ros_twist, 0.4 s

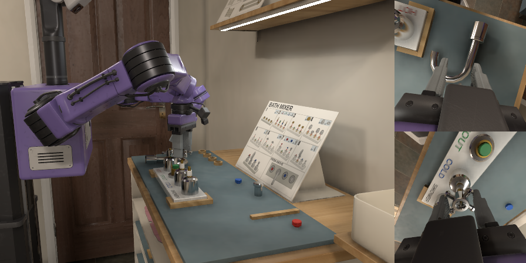R 418 -77 139, 0 0 -100, 65 76 0, 44. L 447 248 109, -50 -10 -86, -18 98 -1, 44. Base. Camera 226 -1140 395, 22 96 -17, 98 -22 -1

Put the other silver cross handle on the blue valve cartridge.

right_twist: {linear: {x: 0.000, y: 0.000, z: 0.000}, angular: {x: 0.00, y: 0.00, z: 0.00}}
right_gripper: {position: 0.034}
left_twist: {linear: {x: -0.004, y: 0.033, z: -0.054}, angular: {x: 0.00, y: 0.10, z: -0.14}}
left_gripper: {position: 0.044}
cmd_vel: {linear: {x: 0.000, y: 0.000}, angular: {z: 0.000}}
